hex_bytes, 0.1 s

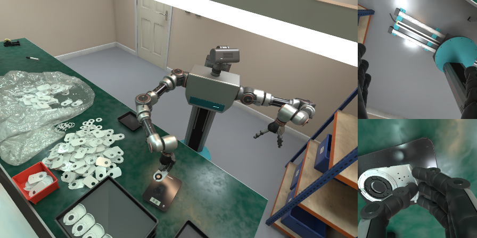R 50 955 618, 0 100 0, 61 0 79, 0, tips 0 -8 144, 23 2 146, 0 7 147, -23 5 146. L 679 794 777, 0 100 0, -97 0 25, 126, tips 0 76 145, 23 -74 147, 0 -74 147, -23 -74 147. Base. Camera 1833, 9 66 74, 99 -14 0

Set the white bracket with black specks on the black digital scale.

800800800800800800FFF80080080080080080080080080080080080080080080080080080000080080080080080080080080080080080080082C848801
